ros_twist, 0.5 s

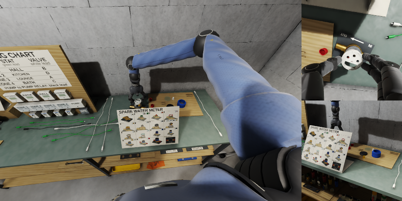R 811 -98 124, 1 0 -100, 12 99 0, 56, tips 0 -40 176, 15 38 178, -15 39 178. Base. Head -16 46. Camera 137 -25 824, 66 -19 -72, -28 -96 0

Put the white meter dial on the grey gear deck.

twist: {linear: {x: -0.002, y: 0.007, z: -0.011}, angular: {x: 0.01, y: 0.00, z: 0.00}}
gripper: {position: 0.041}
thumb: {thumb_x: 0.000, thumb_y: 0.000, thumb_z: 0.000}
index: {index_x: 0.000, index_y: 0.000, index_z: 0.000}
middle: {middle_x: 0.000, middle_y: 0.000, middle_z: 0.000}
cmd_vel: {linear: {x: 0.000, y: 0.000}, angular: {z: 0.000}}
head: {pan: 0.00, tilt: 0.00}
